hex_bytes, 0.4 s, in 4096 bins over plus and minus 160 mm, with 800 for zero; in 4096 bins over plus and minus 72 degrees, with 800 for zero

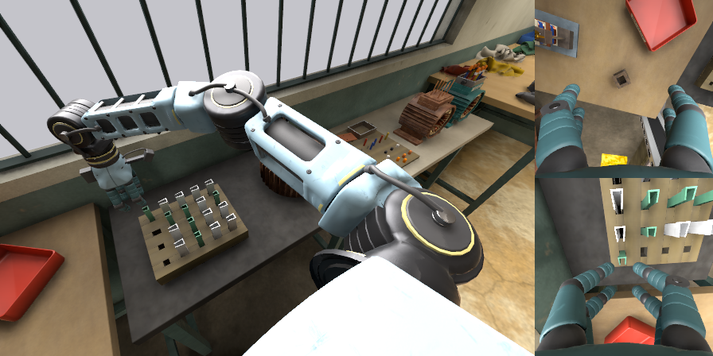R -339 446 351, 1 100 0, 49 -1 -87, 23, tips 19 -20 131, 19 20 131, -19 20 131, -19 -20 131. L -537 304 -2, 0 100 0, 66 0 75, 112, tips 19 66 131, 19 -66 131, -19 -66 131, -19 66 131. Base. Head -49 46. Camera 590, 0 72 69, 100 0 0

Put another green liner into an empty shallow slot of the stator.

7EC7F99DD7FC7FD813C8E800800800800800800800800800800800800800800800800800800000800800800800800800800800800800800800800800800800800
